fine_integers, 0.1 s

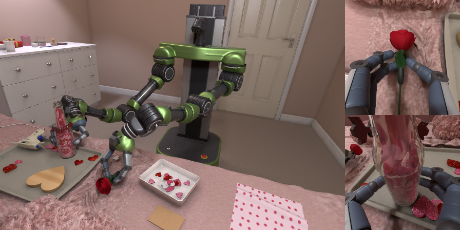R 817 -356 657, 89 33 -32, 34 -94 -1, 57, tips 0 -37 136, 12 36 137, -12 37 137. L 888 -105 634, 63 -2 -78, -3 -100 1, 16, tips 0 14 144, 12 -24 146, -12 -14 145. Camera 1303 211 1099, -87 -25 -42, -30 95 5
81714,-35644,65685,-23640,-4122,-16879,5654,0,-3733,13622,1151,3607,13735,-1152,3653,13747,88764,-10492,63404,29470,-430,10421,1624,0,1420,14358,1152,-2443,14605,-1151,-1386,14516

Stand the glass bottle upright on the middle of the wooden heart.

81754,-35583,66189,-23642,-4124,-16880,4168,0,-2795,13444,1152,2861,13565,-1151,2901,13586,88003,-10676,68684,28407,-654,12097,0,0,704,14081,1151,-1622,14400,-1152,-833,14332
